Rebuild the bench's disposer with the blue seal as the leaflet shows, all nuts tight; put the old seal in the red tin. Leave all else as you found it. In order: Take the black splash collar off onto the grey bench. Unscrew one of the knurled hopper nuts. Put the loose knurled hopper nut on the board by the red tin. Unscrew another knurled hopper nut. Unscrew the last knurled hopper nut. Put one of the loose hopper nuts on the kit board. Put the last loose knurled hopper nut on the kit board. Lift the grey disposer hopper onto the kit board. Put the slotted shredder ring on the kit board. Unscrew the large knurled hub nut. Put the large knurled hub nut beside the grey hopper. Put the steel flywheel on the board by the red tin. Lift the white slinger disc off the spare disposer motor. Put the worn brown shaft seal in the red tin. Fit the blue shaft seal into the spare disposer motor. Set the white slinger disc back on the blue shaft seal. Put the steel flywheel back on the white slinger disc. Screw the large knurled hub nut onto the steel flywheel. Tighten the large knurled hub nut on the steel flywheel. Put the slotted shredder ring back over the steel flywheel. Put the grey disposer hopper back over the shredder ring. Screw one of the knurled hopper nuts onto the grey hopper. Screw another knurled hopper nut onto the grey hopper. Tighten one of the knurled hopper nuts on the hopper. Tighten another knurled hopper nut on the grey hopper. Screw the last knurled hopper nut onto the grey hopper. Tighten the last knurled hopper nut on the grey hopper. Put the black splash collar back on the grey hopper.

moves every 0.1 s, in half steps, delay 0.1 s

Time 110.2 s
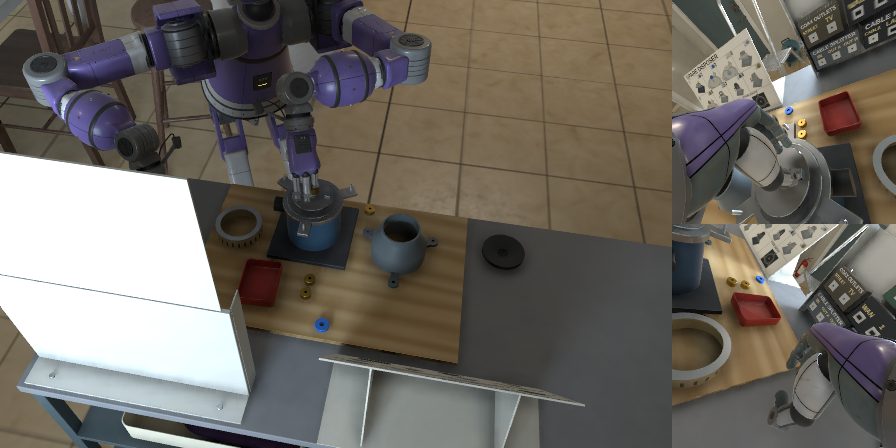C549 R418759470500600500554500416020t517522606i517571607m506543574r490540566e343703533 L485738486500600500479500598030t517475624i523430625m506430625r490460566e549693545

L553500514e541502534
L564502518
L555502526m498510498
L539504524i499508499m499507498
L523502481i499512499m500501500
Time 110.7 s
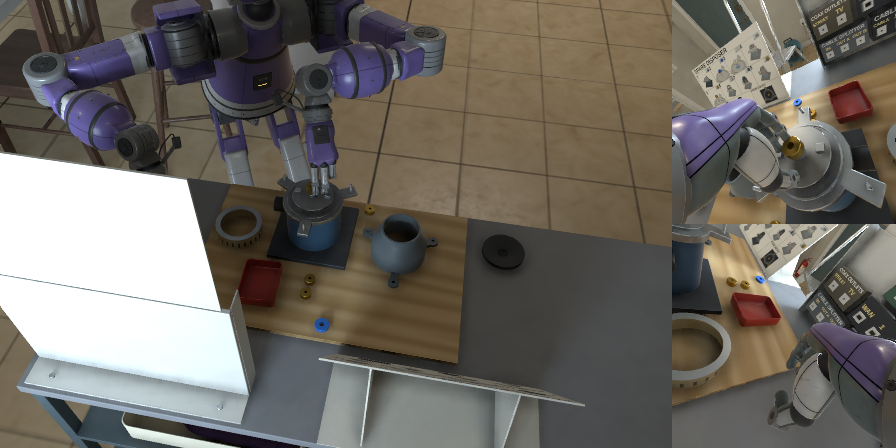C549 R418759470500600500554500416020t517522606i517571607m506543574r490540566e343702533 L498737491500600500478500598035t515477624i524422626m506430625r490460566e559694554

L507500438
L488500446i500501500m501498501
L469500477i500498500
L459500492m500499500e468488473
L455500487e468490473
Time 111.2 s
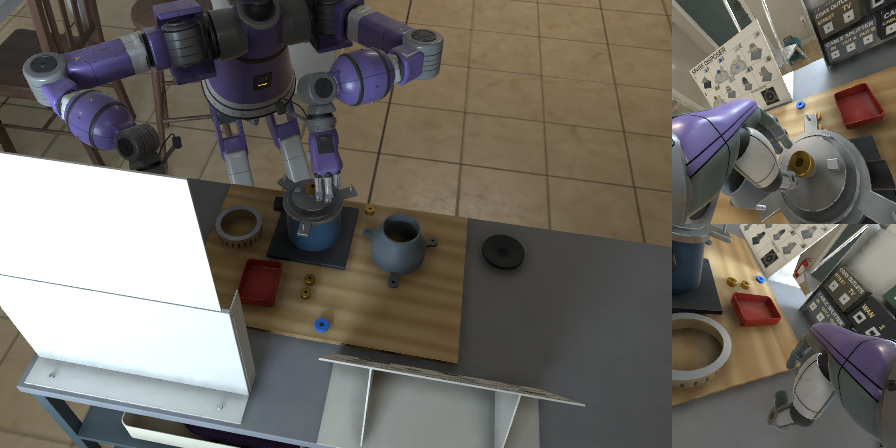C549 R418759470500600500554500416020t517522606i517571607m506543574r490540566e343702533 L495738482500600501478499598035t508480624i524430625m507430626r490460566e553694548

L459500478t508496500
L465500479t510491500
L470498510t507488499
L475500545t502495500
L502498543t498500500
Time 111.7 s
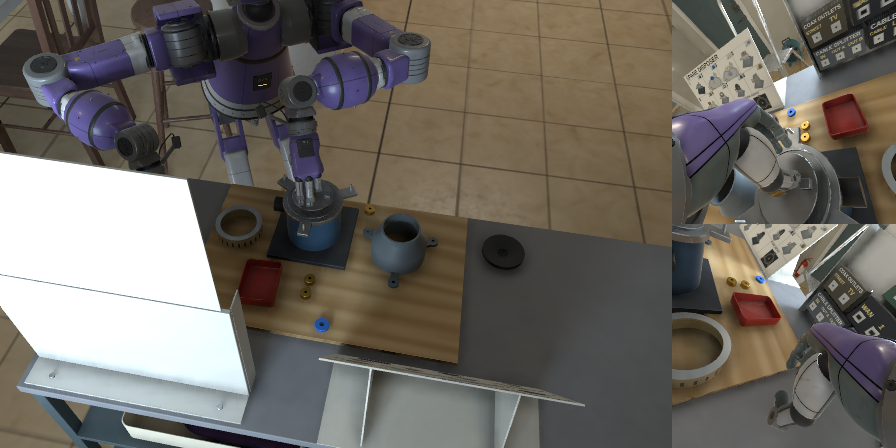C549 R417759469500600500554500416020t517522606i517571607m506543574r490540566e343703533 L486738482500600500479500598030t518475624i524430625m506429625r490460566e547693543

L533500523t497502500
L553502514
L560502519e543500539
L549500524m499505499e537498536
L536500519e528498528
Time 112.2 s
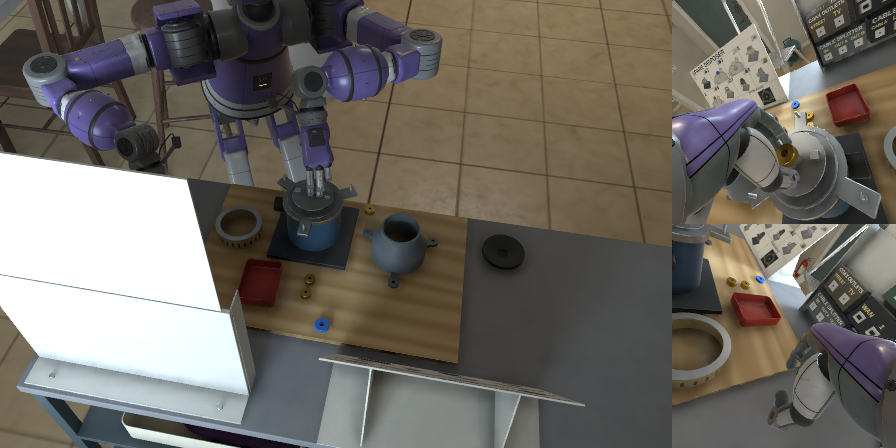C549 R418759470500600500554500416020t517522606i517571607m506543574r490540566e343703533 L497737489500600500478500598034t515476624i524425626m506429625r490460566e557694552

L518502485i500506500m500501500e503498505
L505500450
L486502457i500501500m500499500
L468502483i500499500
L459498492
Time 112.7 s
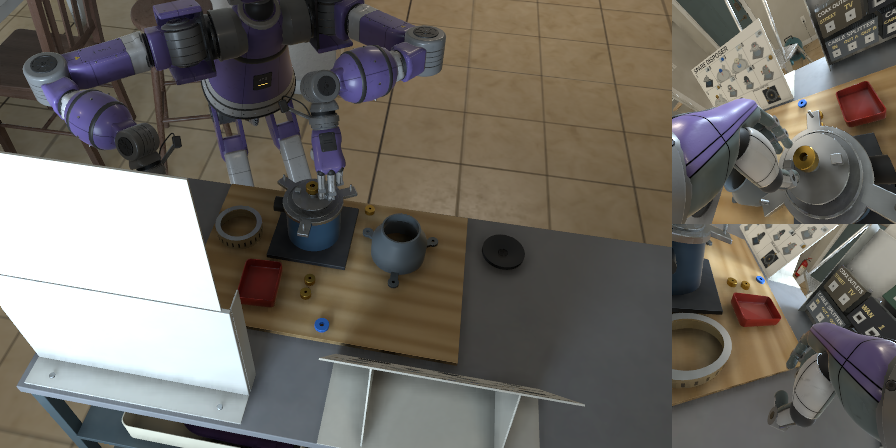C549 R418759469500600500554500416020t517522606i517571607m506543574r490540566e343703533 L497738483500600501479499598031t514477624i524431625m506430625r490460566e554694549

L457498488
L463500478t504495500
L471500477t503493499
L472500510t501494499
L475500543t500498500
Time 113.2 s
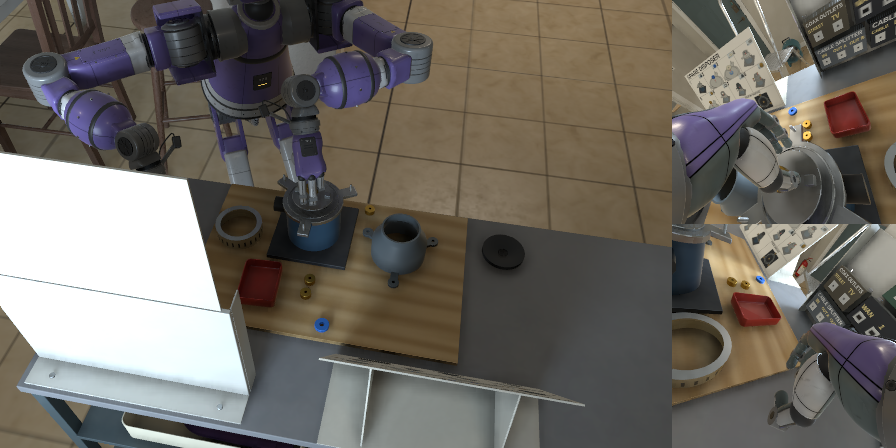C549 R417759469500600500554500416020t517522606i517571607m506543574r490540566e343703533 L488737479500600501478500598032t516476624i524430626m506429625r490460566e547694543

L502500541t499501500e514492512
L533500521
L553500514
L556500518m500503499
L547500523m500504499
